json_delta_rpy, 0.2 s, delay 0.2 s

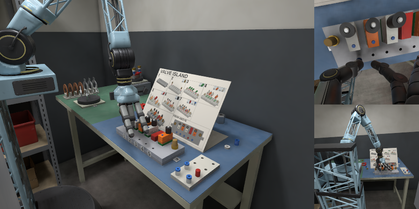R 391 -323 75, -1 -8 -100, -13 -99 8, 17, tips 0 -19 173, 30 122 160, 0 21 178, -30 122 159. Base. Camera 64 -1007 443, 54 77 -35, 82 -57 0

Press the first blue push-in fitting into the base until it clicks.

{"arm": {"position": {"x": 0.0, "y": -1.2, "z": 16.2}, "grip": 0.23, "thumb": {"thumb_x": 0.0, "thumb_y": -3.0, "thumb_z": 1.1}, "ring": {"ring_x": 0.0, "ring_y": 1.1, "ring_z": -1.2}}}
